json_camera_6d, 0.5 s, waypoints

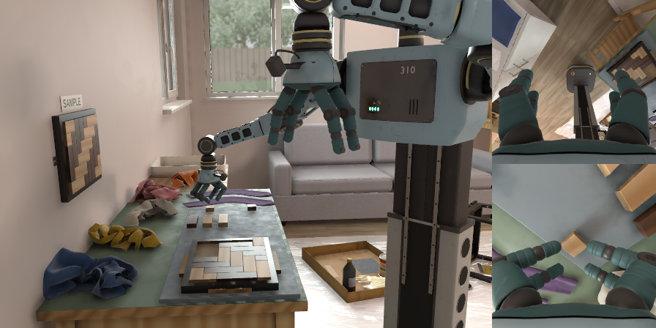R -135 147 1579, 1 98 19, -68 15 -72, 29, tips 19 -23 109, 19 23 109, -19 22 109, -19 -22 109. L 103 -39 666, 3 98 20, -66 -13 74, 112, tips 19 66 131, 19 -66 131, -19 -66 131, -19 66 131. Camera 491, -2 -98 -20
{"right": {"position": [-0.135, 0.147, 1.579], "rotation": [0.736, 0.120, -0.667, -0.677, 0.150, -0.720], "gripper": 0.029, "thumb": [0.019, -0.023, 0.109], "index": [0.019, 0.023, 0.109], "middle": [-0.019, 0.022, 0.109], "ring": [-0.019, -0.022, 0.109]}, "left": {"position": [0.103, -0.039, 0.666], "rotation": [-0.748, 0.150, -0.647, -0.664, -0.131, 0.737], "gripper": 0.112, "thumb": [0.019, 0.066, 0.131], "index": [0.019, -0.066, 0.131], "middle": [-0.019, -0.066, 0.131], "ring": [-0.019, 0.066, 0.131]}}

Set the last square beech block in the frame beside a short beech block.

{"right": {"position": [-0.134, 0.169, 1.583], "rotation": [0.730, 0.116, -0.674, -0.683, 0.162, -0.712], "gripper": 0.019, "thumb": [0.019, -0.017, 0.108], "index": [0.019, 0.016, 0.108], "middle": [-0.019, 0.015, 0.108], "ring": [-0.019, -0.016, 0.108]}, "left": {"position": [0.102, -0.039, 0.666], "rotation": [-0.747, 0.150, -0.648, -0.665, -0.131, 0.735], "gripper": 0.112, "thumb": [0.019, 0.066, 0.131], "index": [0.019, -0.066, 0.131], "middle": [-0.019, -0.066, 0.131], "ring": [-0.019, 0.066, 0.131]}}
